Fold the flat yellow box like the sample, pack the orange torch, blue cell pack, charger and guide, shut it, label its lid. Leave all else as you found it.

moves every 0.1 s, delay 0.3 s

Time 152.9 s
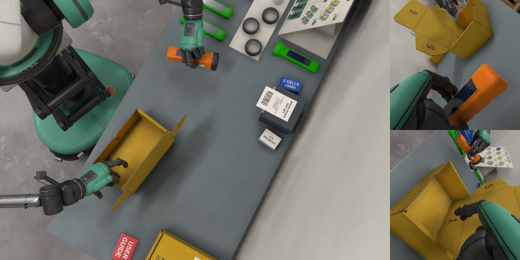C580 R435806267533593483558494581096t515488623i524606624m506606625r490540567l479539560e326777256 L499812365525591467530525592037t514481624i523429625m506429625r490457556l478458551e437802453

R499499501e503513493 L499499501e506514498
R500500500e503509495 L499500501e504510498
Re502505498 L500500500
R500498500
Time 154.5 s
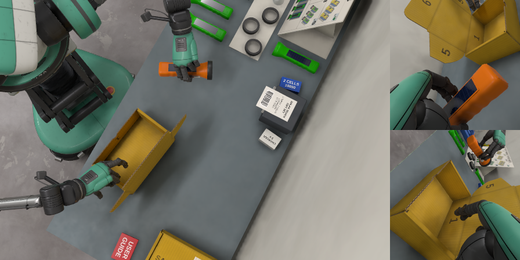C580 R435806266533593483558494581096t515488623i524606624m506606625r490540567l479539560e327783253 L491796346526595482505517598037t514481624i523429625m506429625r490457556l478458551e458794448

L480487473501492501500
hold
hold
hold
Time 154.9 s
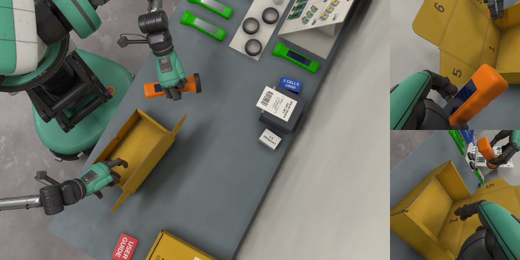C580 R435806266533593483558494581096t515488623i524606624m506606625r490540567l479539560e327783253 L481788331526596491487513598037t514481624i523429625m506429625r490457556l478458551e471774439

hold
hold
hold
L499499500t502481496i500507499e500503498
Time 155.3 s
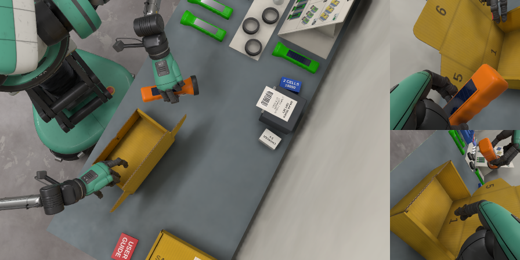C580 R435806266533593483558494581096t515488623i524606624m506606625r490540567l479539560e327783253 L481787331526596490487514598037t514481624i523429625m506429625r490457556l478458551e471774439

Le501505498
Le502506496
Le502507496
Le502508497
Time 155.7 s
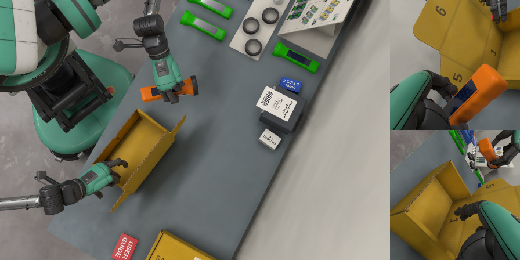C580 R435806266533593483558494581096t515488623i524606624m506606625r490540567l479539560e327784253 L481787331526596490486514598037t515481624i524428626m506428625r490457556l478458551e472775438

L500499499e503509495
Le503511495
Le504515491
Le504518490
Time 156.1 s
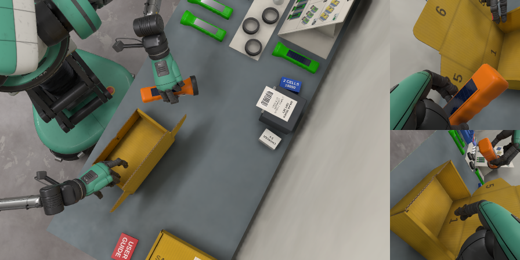C580 R435806266533593483558494581096t515488623i524606624m506606625r490540567l479539560e327784253 L481787331526596490486514598037t515481624i524428626m506428625r490457556l478458551e472778437

Le504522487
Le504526484
L499499500e504530479
Le503534474
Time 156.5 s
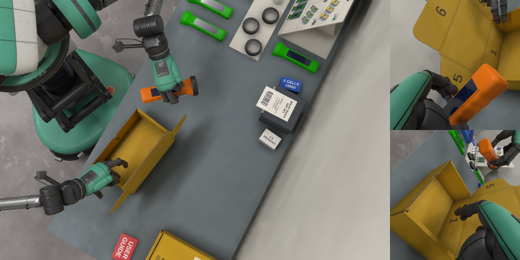C580 R435806266533593483558494581096t515488623i524606624m506606625r490540567l479539560e327784253 L481787331526596490486514598037t515481624i524428626m506428625r490457556l478458551e474785433

Le502527478
hold
hold
hold
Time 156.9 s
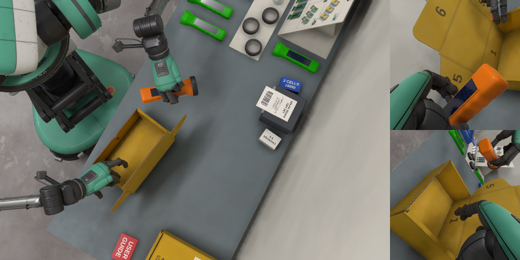C580 R435806266533593483558494581096t515488623i524606624m506606625r490540567l479539560e327784253 L481787331526596490486514598037t515481624i524428626m506428625r490457556l478458551e475798424

R493497496504505499500t500509502i500496502m500497500 L491492490500496499500e509482494
R487496492508511498500t500514502i500490502m500491500 L484485480499492499500e517474480
R482494488511515497500t500514501i500488501m500488500 L478481472499488497500e522479460
R480495487512516497500t500504500i500490500m500488500 L476485469498487497500
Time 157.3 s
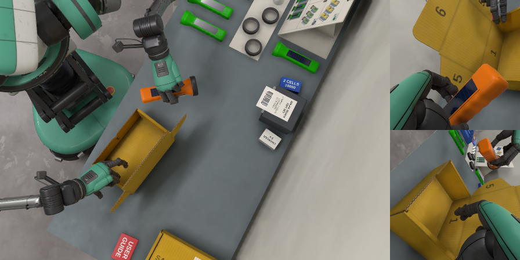C580 R434806266533593484560493580096t515489623i524605624m506605625r490540567l479539560e326784253 L480787330526596491485514598037t515481624i524428626m506428625r490457556l478458551e476796423

R480492486513516497500t500502500i500498500m500495500 L475491466498487496500e515492438
R480493487513517497500i500501500m500501500 L474498466498486496500e511487443
R480493488513517497500t500509500i500498500m500498500r500501499l500500499 L474506465498486496500e506482447
R480494488512517497500t500501500i500499500m500498500l501500500 L474512465498485496500e502481450
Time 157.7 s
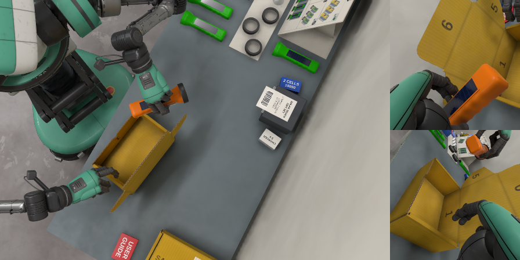C580 R427804261534594492575479563077t515501625i524592626m506592625r490540567l479539560e314784254 L472781319531595494468516593037t515481624i524428626m506428625r490457556l478458551e483790403

R480493487512517497500t500501500m500498500 L475517465498485496500e498483450
R480493487513517497500t500497500i500499500 L475520465498485495500e494479451
R480494487513516497500 L478525467498485495500e493472457
R479493487513516497500 L482528469498485496500e491466462
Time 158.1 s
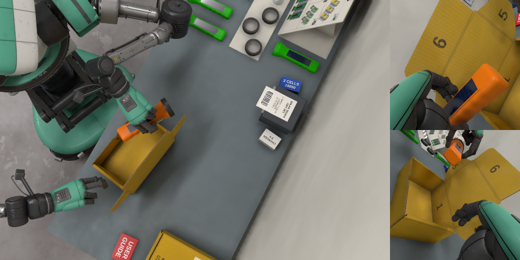C580 R418800256537593500587465535073t515504625i524593626m506591625r490541566l479539560e301783257 L461786303538592499449522583037t515481624i524428626m506428625r490457556l478458551e484783382

R484496491509513498500 L488535474498486497500e490473468
R492497495 L493539478498488497500e488486471
L497543484499491498500e490495479
R501499500500500500500 L499545489499494499500e492497485
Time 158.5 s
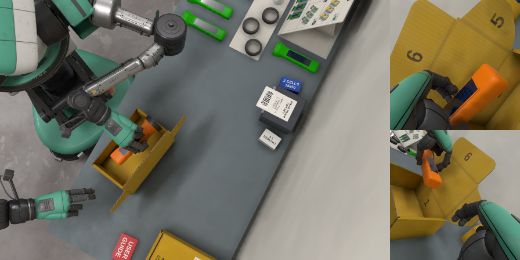C580 R411798252541591506590458512073t515503625i523591626m506591625r490541566l479539560e290780262 L455798292543590505434527570037t515481624i524428626m506428625r490457556l478458551e480772366

L501545494e495496491
L502546497e497504494
R500500501 L503539498500500500500e499511497
L503527498t502482496i499508498m500507498e499511498
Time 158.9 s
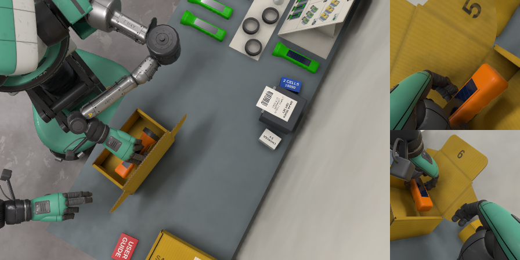C580 R411798252541591506590458511073t515503625i523591626m506591625r490541566l479539560e289779263 L455814288545589508430529565037t515481624i524428626m506428625r490457556l478458551e477770359

L502515499t501491498i499504499m500503499
L500508500t499500500i500499500m499500500
L499503500t500501500m500499500
Lt500501500i500498500m500498500
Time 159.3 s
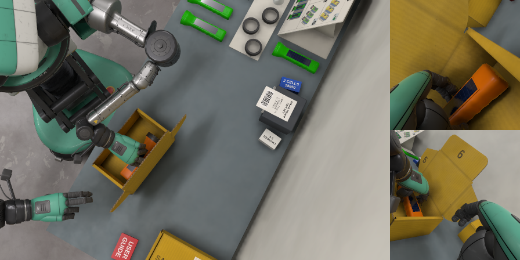C580 R411798252541591506590458511073t515503625i523591626m506591625r490541566l479539560e289780262 L456827287545589508430529565038t515481624i524428625m506428625r490457556l478458551e476773358

L499500501t500502500i500498500m500498500
L498499502t500503500i500497500m500497500
L498495502t500504500i500494500m500495500r500501504l501502502
L498490502t500502500i500496500l501502505
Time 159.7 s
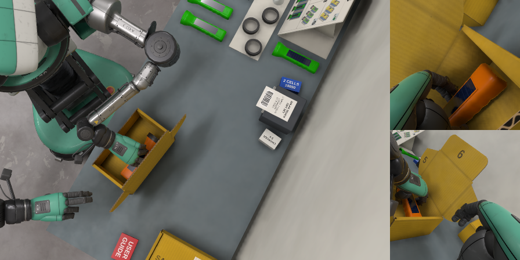C580 R411798252541591506590458511073t515503625i523591626m506591625r490541566l479539560e289780262 L456827287545589508430529565043t515484624i524425626m506426625r490457556l478458551e476774358

L498475504r500503504l500501504
L498459506r500501505l500501503e502472506
L502450512501500501500r500501505l500500502e502454512
L507451518r500500504e503445522
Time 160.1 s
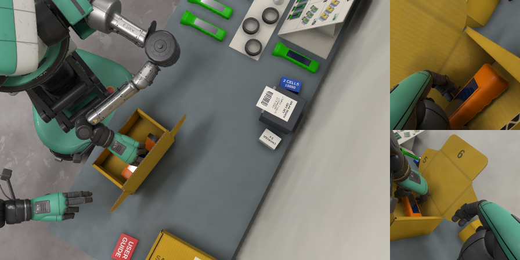C580 R411798252541591506590458511073t515503625i523591626m506591625r490541566l479539560e289780262 L455823288544589508430529565050t515486624i524421626m506421625r490459560l479460555e477773358

L515460528502500502500t500505500i500494500m500494500l501500502e505449536
Re500500500 L522467535503500504500t500511500i500488500m500488500r500500501e508462549
L528472541504500505500t500516500i500484500m500484500r500500501l500500502e511481559
L531476545504500505500t500514500i500487500m500486500l500500502e512497565
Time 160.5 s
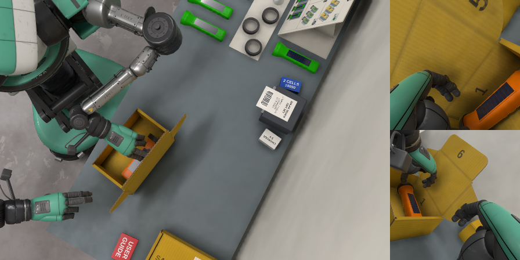C580 R411798252541591506590458511073t515503625i523591626m506591625r490541566l479539560e289780262 L458805295543590508430528565052t515487624i524420626m506420625r490460565l478461557e478753367

L533478547504500504500e508505567
L534478547504499504500
L533479547504499504500
L533478546504499505500
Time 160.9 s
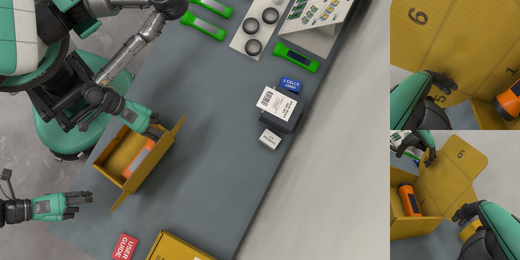C580 R411798252542591506590458511073t515503625i523591626m506591625r490541566l479539560e289779263 L469795312537592513428520567086t514504625i524403626m506402625r490460566l478461559e483749392

L537479542502499504500
L543480534500497504500
L549486525498496503500
L554497516497494503500
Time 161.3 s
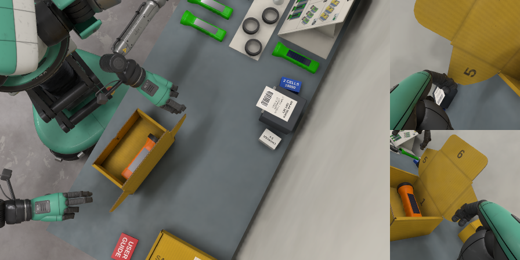C580 R411798252541591506590458511073t515503625i523591626m506591625r490541566l479539560e289780263 L485786332530594516426512567088t514505624i524402626m506402625r490460566l479461560e481757417

L556509511495493504500
L557516509494493504500
L557521509494493504500
L557522508494493504500
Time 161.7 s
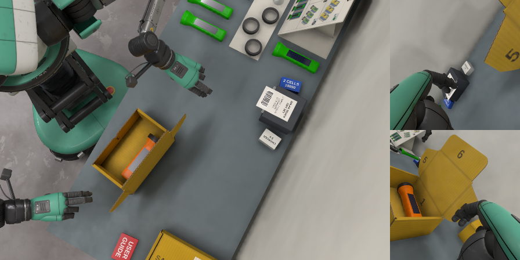C580 R411798252541591506590458511073t515503625i523591626m506591625r490541566l479539560e289780263 L503785337524596514421511561088t514505624i524402626m506401625r490460566l479461560e478764427

L557523508494493505500
L557522508494493505500
L557522507494493504500
L557522507494493504500
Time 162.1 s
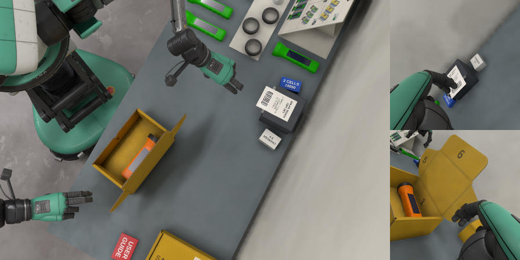C580 R411798252541591506590458511073t515503625i523591626m506591625r490541566l479539560e289780263 L528794341515599508415509551088t514505624i524402626m506401625r490460566l479461560e477767430

L557523507494493504500e508495486
L557522507494493505500
L557521507494493504500
L556523507494493504500
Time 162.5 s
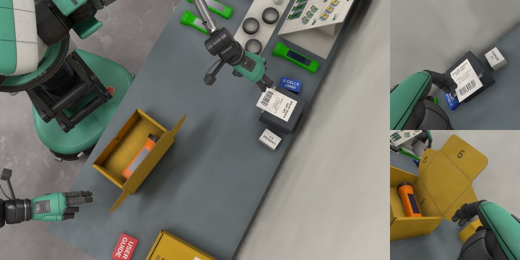C580 R411798252541591506590458511073t515503625i523591626m506591625r490541566l479539560e289780263 L548802343508600502410506543088t514505624i524402626m506401625r490460566l479461560e479767425

L554522506494493504500
L549519505494494504500
L542517504495495503500
L526510501497496501500
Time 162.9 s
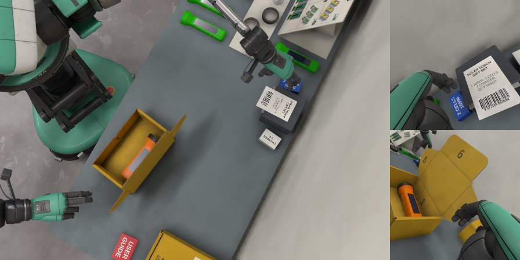C580 R411798252541591506590458511073t515503625i523591626m506591625r490541566l479539560e289779263 L570811346501600495406503534088t514505624i524402626m506401625r490460566l479461560e484766413

L511505499
hold
hold
hold
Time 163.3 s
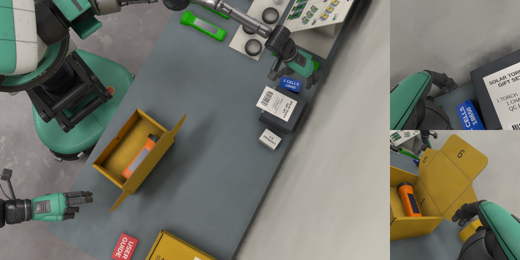C580 R411798252541591506590458511073t515503625i523591626m506591625r490541566l479539560e289779263 L582815347498600491404501529088t514505624i524402626m506401625r490460566l479461560e486768400

hold
hold
R499499500 L499499499
hold
hold
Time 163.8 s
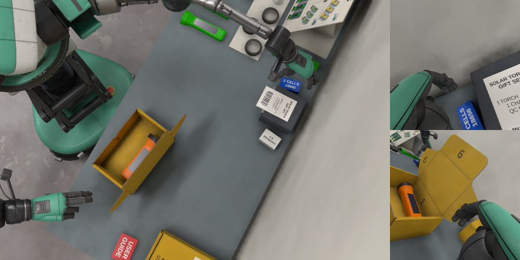C580 R411798252541591506590458511073t515503625i523591626m506591625r490541566l479539560e289779263 L582815347499600491404502529088t514505624i524402626m506401625r490460566l479461560e486768400

hold
L500509499
L501519499
L501526500e501506497
L501525500
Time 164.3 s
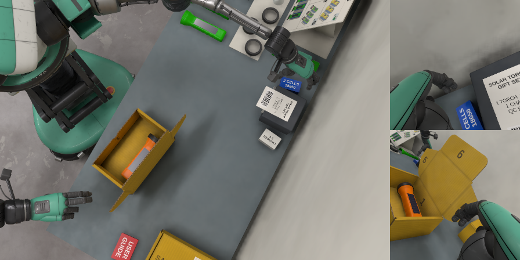C580 R411798252541591506590458511073t515503625i523591626m506591625r490541566l479539560e289779263 L582817347499600491404502529088t514505624i524402626m506401625r490460566l479461560e486768400

L500523500
L499520500t501498500i500502500m500503500
L499515500t501492500i500507500m500508500
L500508500t500489500i500511500m500512500
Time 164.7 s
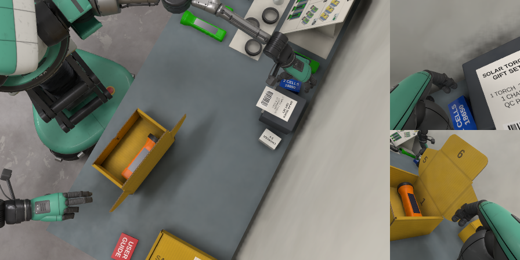C580 R411798252541591506590458511073t515503625i523591626m506591625r490541566l479539560e289780263 L582826346499600491404502529088t514505624i524402626m506401625r490460566l479461560e486771399

L500503500t500489500i500510500m500512500
L500501500t500489500i500510500m500512500
Lt500500499i500499500m501500500
Lt500495500i499500500m500501500r500500499l500500499
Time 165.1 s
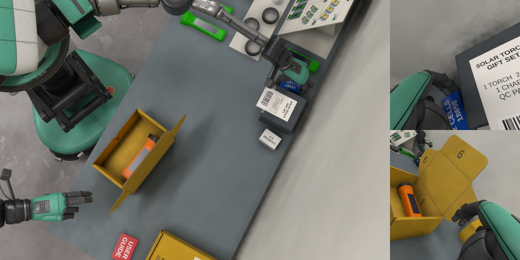C580 R411798252541591506590458511073t515503625i523591626m506591625r490541566l479539560e289780263 L582830347499600491404502529068t515495625i524412626m506413625r490460566l479461560e486773399

Lt500490500i499502500m500502499r500500497l501500497
Lt500488500i499504500m500505499
Li500505500r500500497l501499497
Lt501488500i500507500m500508499r500500497l501500498
Lr500500497l500500498
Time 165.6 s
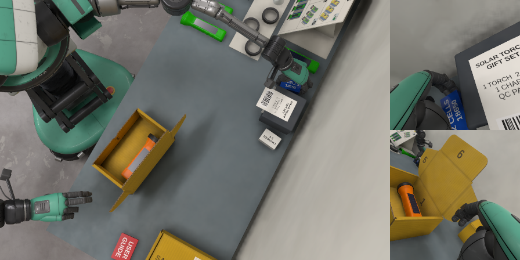C580 R411798252541591506590458511073t515503625i523591626m506591625r490541566l479539560e289780263 L582831346499600491404502529066t515494624i523413626m506413625r490460563l479461557e486773399

L500498500r500500497l500500498
L500490500
L500480500r500499497l500499498
L499464500
L499455500
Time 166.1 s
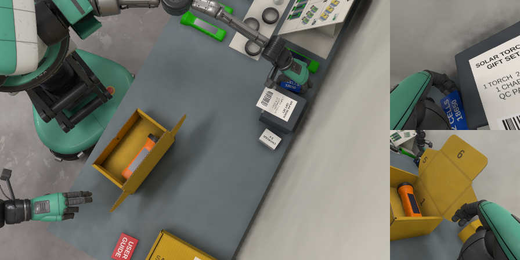C580 R411798252541591506590458511073t515503625i523591626m506591625r490541566l479539560e289780263 L582830347499600491404502529066t515494624i524413626m506414625r490460560l479460554e486773399

L500465500t500487500r500499498l500499498
L500485501
hold
Lr499499499
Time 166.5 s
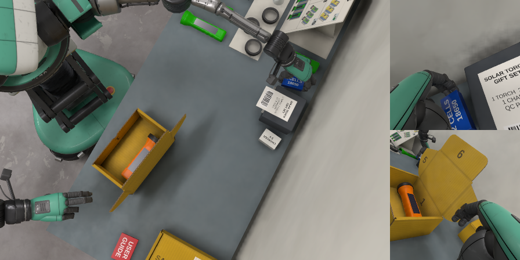C580 R411798252541591506590458511073t515503625i523591626m506591625r490541566l479539560e289779263 L582816346499600490404502529066t515494624i524413626m506414625r490459558l479459552e486768400

hold
hold
hold
hold
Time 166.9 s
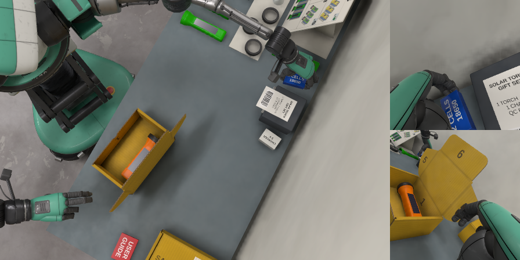C580 R411798252541591506590458511073t515503625i523591626m506591625r490541566l479539560e289780263 L582815347499600491404502529066t515494624i524413626m506414625r490458556l478459551e486768400

hold
L479487502500508500500
L459475504500516500500
L447466507500521500500
L446467506500521501500
L447467505500521501500
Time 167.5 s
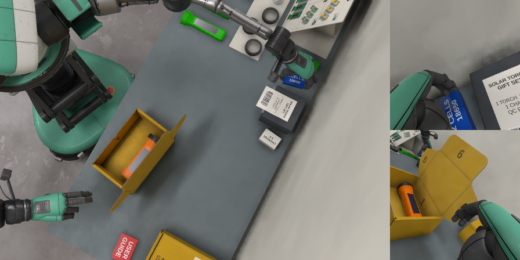C580 R411798252541591506590458511073t515503625i523591626m506591625r490541566l479539560e289780263 L575811347498600491408502538066t515494624i524413626m506414625r490458556l478459551e484767410

L447468504500521501500
L447468505500522501500
L447468505500522501500
L447469503500521501500
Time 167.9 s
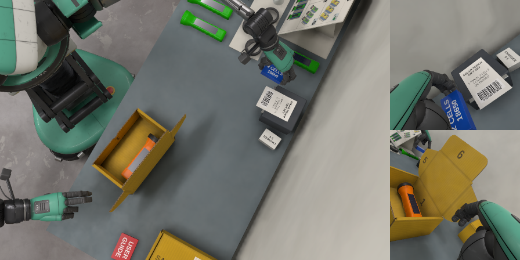C580 R411798252541591506590458511073t515503625i523591626m506591625r490541566l479539560e289780263 L554799349496600492422502563066t515494624i524413626m506414625r490458556l478459551e479767427

R500499500 L447472500500521501500
L447478495500521501500
L446483490500520501500
L446489484500519501500
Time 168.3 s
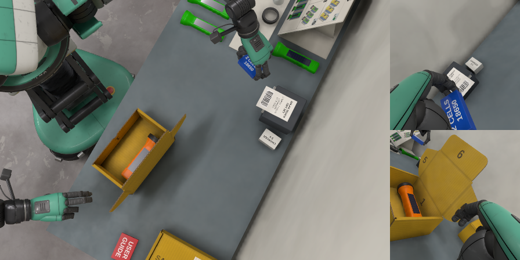C580 R411798252541591506590458511073t515503625i523591626m506591625r490541566l479539560e289780263 L533787351494600493443502582066t515494624i524413626m506414625r490458556l478459551e474769435

L446494479500519501500
L447500475500518501500
L447504471500518501500
L447507469500518501500
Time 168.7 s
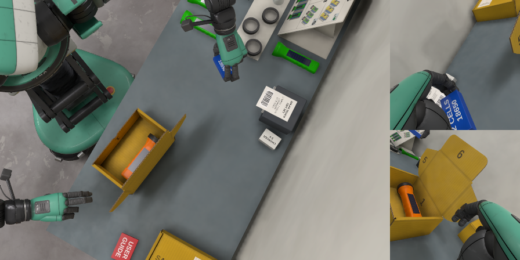C580 R411798252541591506590458511073t515503625i523591626m506591625r490541566l479539560e289780263 L515783347492600495463502593066t515494624i524413626m506414625r490458556l478459551e472770437

L447508468500518501500
L449509468500518500500
Re499500500 L451512467500518500500e510490482
L453515466500518501500
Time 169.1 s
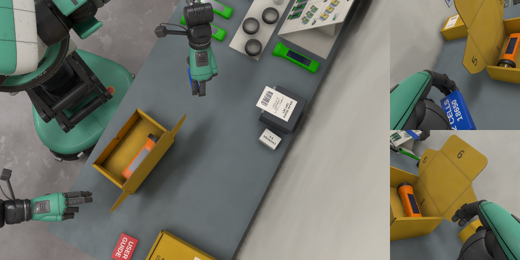C580 R411798252541591506590458511073t515503625i523591626m506591625r490541566l479539560e289780263 L494785336491600497487501599066t515494624i524413626m506414625r490458556l478459551e475768434

L454516464499519501500
L455520463500519501500
L456520463499520500500e514490462
L457520463499520500500e512489458
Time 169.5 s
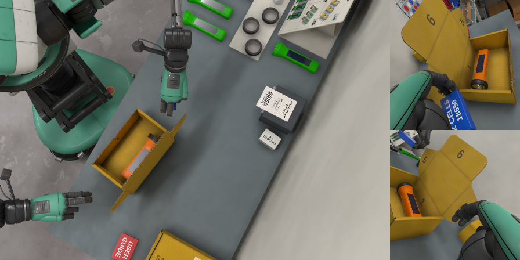C580 R411798252541591506590458511073t515503625i523591626m506591625r490541566l479539560e289779263 L472791321490600501515501599066t515494624i524413626m506414625r490458556l478459551e479764425

L457520463499519500500e510490453
L459523465500518500500
L463527467500516500500
L470532473499514501500
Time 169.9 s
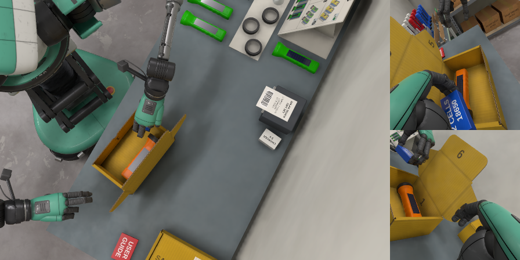C580 R411798252541591506590458511073t515503625i523591626m506591625r490541566l479539560e289779263 L454799307491600503541501591066t515494624i524413626m506414625r490458556l478459551e484760408

L478539480499510501500
L487547488499506500500e501513480
L493551494499503500500e501514488
L497540498
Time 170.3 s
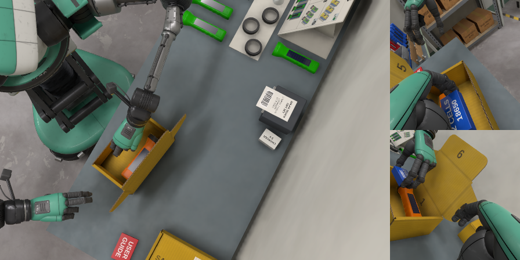C580 R411798252541591506590458511073t515503625i523591626m506591625r490541566l479539560e289780263 L443809297491599505557501582066t515494624i524413626m506414625r490458556l478459551e485763392

L500526500t501491500i500504500m499505500r500499500
L501511500t500497500i500501500m500502500
L500506500t500501500i500499500m500499500r500501500
Lt500501500i500499500m500499500r500501500
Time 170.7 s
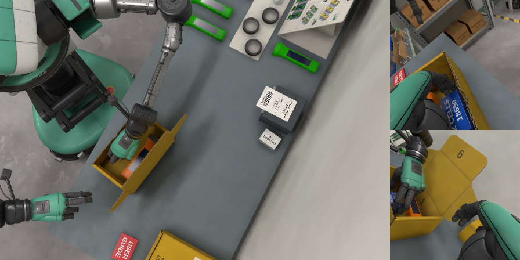C580 R411798252541591506590458511073t515503625i523591626m506591625r490541566l479539560e289780262 L440828294491599505561501580066t515494624i524413626m506414625r490458556l478459551e486767388

L500500500t500502500i500498500m500498500
Lt500502500i500497500m500497500
Lt500505500i500494500m500494500r500500501l500501501
Lt500506500i500494500m500493500r500502503l501502503
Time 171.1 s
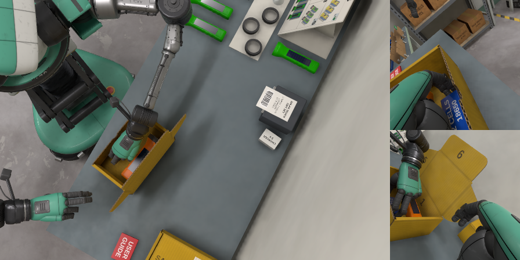C580 R411798252541591506590458511073t515503625i523591626m506591625r490541566l479539560e289780263 L440829294491599505560502580069t515496624i524412626m506412625r490458556l478459551e486768388

Lt500504500r500501506l501502505
Li500498500
Lr500500503
Lr500500502l500500502
